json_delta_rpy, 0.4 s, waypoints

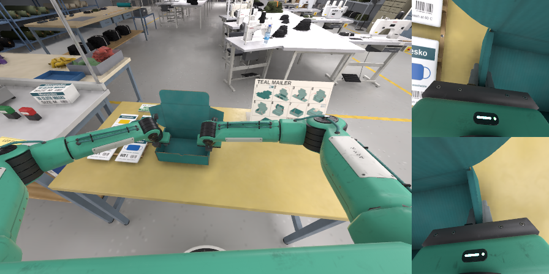R 638 -43 37, 38 -5 -92, -14 -99 0, 9. L 671 200 39, 39 -5 -92, -14 -99 0, 9. Base. Camera 137 -1 645, 69 -3 -73, -4 -100 0

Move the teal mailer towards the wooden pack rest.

{"right": {"position": {"x": 0.5, "y": 0.4, "z": -8.4}, "rotation": {"roll": 0.5, "pitch": -0.4, "yaw": 0.2}, "grip": 0.06}, "left": {"position": {"x": -0.5, "y": -3.4, "z": -9.2}, "rotation": {"roll": -0.1, "pitch": 0.2, "yaw": 0.0}, "grip": 0.06}, "base": {"forward": 0.0, "left": 0.1, "turn_left": 0.0}}
